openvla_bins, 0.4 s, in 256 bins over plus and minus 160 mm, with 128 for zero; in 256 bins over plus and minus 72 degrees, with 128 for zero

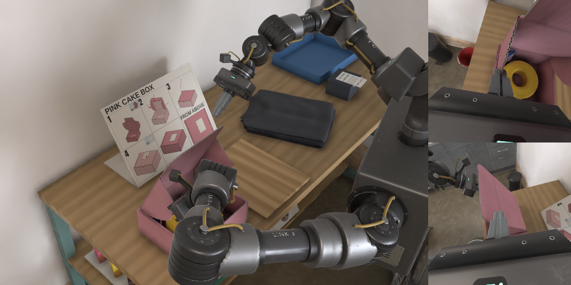R 7 -86 1354, -54 84 -4, -73 -44 52, 0. L -107 176 1294, -51 27 82, 67 -47 57, 2. Base. Camera 1188, 1 -77 -64

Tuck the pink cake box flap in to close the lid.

136 170 113 128 132 132 0 128 128 128 128 128 128 0 128 128 128
